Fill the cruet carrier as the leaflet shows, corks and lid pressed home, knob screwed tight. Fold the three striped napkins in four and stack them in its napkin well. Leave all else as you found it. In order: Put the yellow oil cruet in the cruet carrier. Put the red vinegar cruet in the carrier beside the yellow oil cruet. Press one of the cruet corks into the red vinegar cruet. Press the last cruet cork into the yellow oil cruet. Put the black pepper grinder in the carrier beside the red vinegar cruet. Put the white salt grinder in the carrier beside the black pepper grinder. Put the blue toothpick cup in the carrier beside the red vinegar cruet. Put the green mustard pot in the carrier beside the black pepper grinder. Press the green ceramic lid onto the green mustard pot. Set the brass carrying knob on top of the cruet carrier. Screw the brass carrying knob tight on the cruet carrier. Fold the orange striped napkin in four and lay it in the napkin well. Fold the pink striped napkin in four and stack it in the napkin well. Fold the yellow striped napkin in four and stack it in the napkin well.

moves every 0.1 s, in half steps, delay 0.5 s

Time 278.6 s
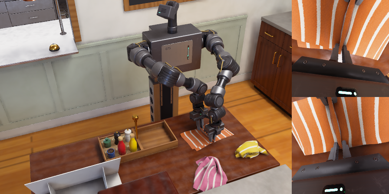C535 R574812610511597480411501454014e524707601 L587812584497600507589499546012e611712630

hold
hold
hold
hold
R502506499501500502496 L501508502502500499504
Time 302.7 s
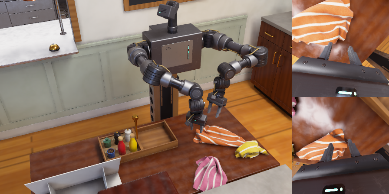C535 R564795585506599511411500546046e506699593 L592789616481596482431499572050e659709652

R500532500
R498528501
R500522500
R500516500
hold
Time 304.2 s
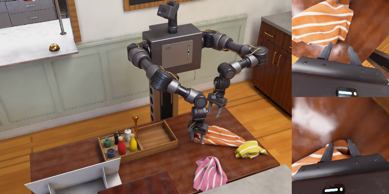C535 R564811583500600500411500546046e513710595 L592789616481596482431499572050e659709652

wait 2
R500504500
hold
R500506503
R498504501
R498506501
R500504500
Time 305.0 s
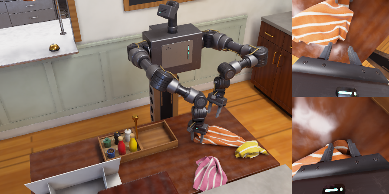C535 R564811583500600500411500546046e513709595 L592789616481596482431499572050e659709652

hold
hold
R500504500500500500497
hold
hold
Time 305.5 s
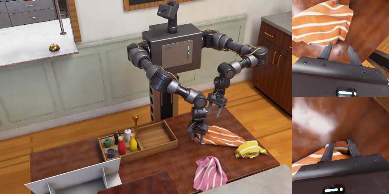C535 R564812583500600500411500546046e513710595 L592789616481596482431499572050e659709652

R498504501501500502497
hold
R498504501501500502497
hold
R497506500500500500497
hold
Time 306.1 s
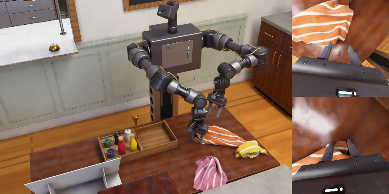C535 R565812583501600500411501546040e513710595 L592789616481596482431499572050e659709652

R496504501501500502497
hold
R498504501500500503497
R498506501
R498506501500500500497
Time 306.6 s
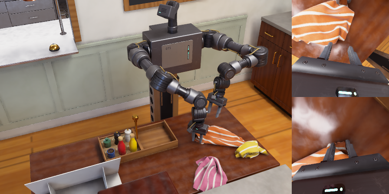C535 R565812583501600500411501546034e513710595 L592789616481596482431499572050e659709652

R497504503
R497504503501500502497
hold
R498506501501500502497
hold
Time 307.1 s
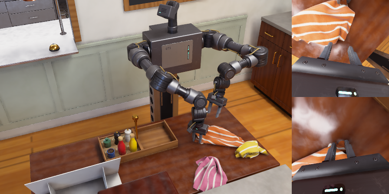C535 R565812583500600499411501546026e513710595 L592789616481596482431499572050e659709652

R498504501501500502497
hold
R498506501501500502497
hold
R497504503500500500497
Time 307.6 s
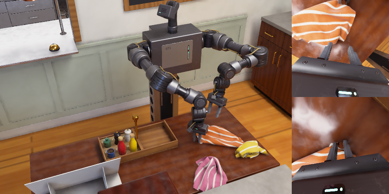C535 R565812583501600500412501547020e513710595 L592789616481596482431499572050e659709652

hold
R497506500501500502497
hold
R498504501500500503497
hold
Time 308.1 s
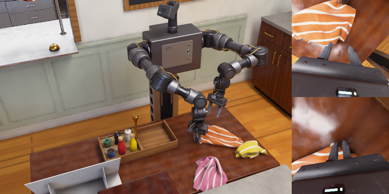C535 R565812583501600500412501547011e513710595 L592789616481596482431499572050e659709652

R498506501
hold
hold
R498494501502500499497
R496486501504502499500
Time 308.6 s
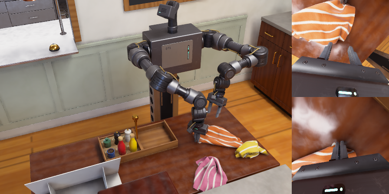C535 R565812583500600500412500547003e513710595 L592789616481596482431499572050e659709652

R494468502506504498500
R493452504506506498504
R487440503509510495500
R480440504510514494500
R471442503511518491500
R467446504512520490500
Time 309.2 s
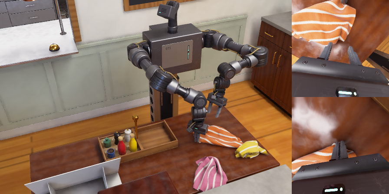C535 R564810583501600501412500547002e511709594 L592789616481596482431499572050e659709652

R463446503512524490500
R461446504514524488500
R463446503512524490500
R463444503514524488500e424476494
R464446504514524488500
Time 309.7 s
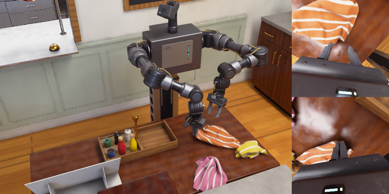C535 R560797584507600507417501556002e499701591 L592789616480596482431499572050e659709652

R463446503512524490500
R460450502512522490500
R459454501511518491500
R452464499508512494500
R445474497505508496500
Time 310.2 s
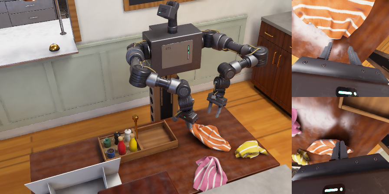C535 R551784585518597515430502572002e479696588 L592789616481596482431499572050e659709652

R442484497
R444488495
R455492496
R469494497
R484498500
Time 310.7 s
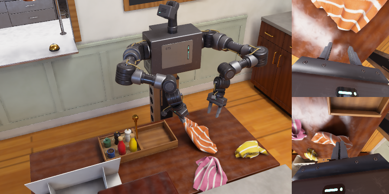C535 R541773585528594519442501581002e461694590 L592789616481596482431499572050e659709652

hold
R500500500
hold
hold
hold
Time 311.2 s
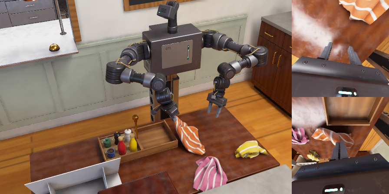C535 R530771585529594520443500582002e452693592 L592789616481596482431499572050e659709652

hold
R500500500
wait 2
R504492499 L503498500
R510480499 L504496499497504503500
R520460502 L510492497495506507500
R527444504e525458505 L516488497492508509500
R532432504501500502500e531452505 L519486497493510511500
R535426504 L519484497492512512500
